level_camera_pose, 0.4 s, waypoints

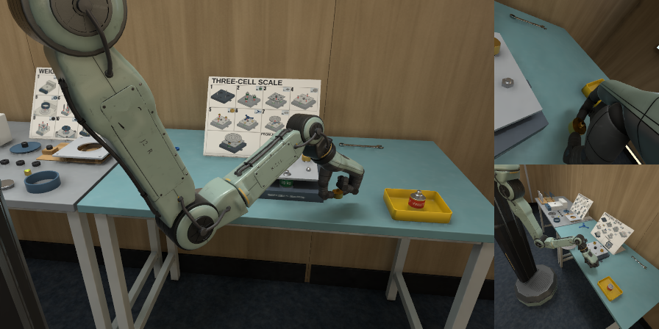R 255 512 849, 4 100 1, 93 -5 35, 12, tips 22 34 128, 23 77 130, 8 54 76, -13 51 67. Base. Camera 1405, 0 44 90, 100 0 0
R564628462504600501593495535012t500500500i500500500m500500500r500500500 B500500500

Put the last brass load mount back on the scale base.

R541615472504600501593496537000t500506497i501491496m500500501
